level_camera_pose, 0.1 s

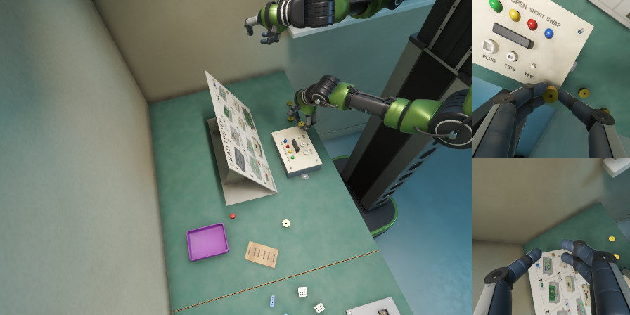R 21 529 774, -38 75 54, 89 46 0, 29, tips 0 -23 145, 12 23 147, -12 22 147. L 177 845 661, 0 100 0, -57 0 82, 17, tips 0 18 145, 12 -15 147, -12 -16 146. Base. Camera 926, -8 85 52, 100 9 0
R505632444462575554589546500029t500500500i500500500m500500500 L544711415500600500443500582017t500500500i500500500m500500500 B500500500

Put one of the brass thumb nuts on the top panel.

L544712415500600499443501582002t500496499i500504499m500503499
